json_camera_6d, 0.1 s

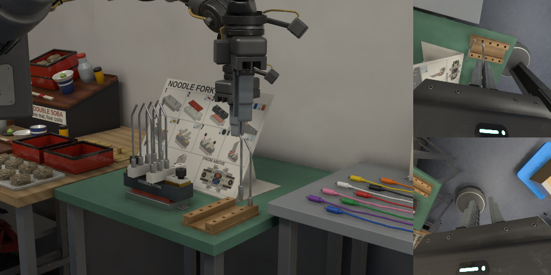R 57 -42 987, 0 97 24, 17 24 -96, 28. L 71 -16 1436, 1 97 24, -65 18 -73, 4. Base. Camera 549, 0 -97 -24
{"right": {"position": [0.057, -0.042, 0.987], "rotation": [0.986, -0.037, 0.162, 0.166, 0.239, -0.957], "gripper": 0.028}, "left": {"position": [0.071, -0.016, 1.436], "rotation": [0.757, 0.150, -0.636, -0.654, 0.182, -0.735], "gripper": 0.004}, "base": [0.000, 0.000, 0.000]}

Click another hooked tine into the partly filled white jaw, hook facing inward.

{"right": {"position": [0.057, -0.042, 0.987], "rotation": [0.986, -0.037, 0.162, 0.166, 0.239, -0.957], "gripper": 0.028}, "left": {"position": [0.055, -0.032, 1.445], "rotation": [0.757, 0.150, -0.636, -0.653, 0.182, -0.735], "gripper": 0.000}, "base": [0.000, 0.000, 0.000]}
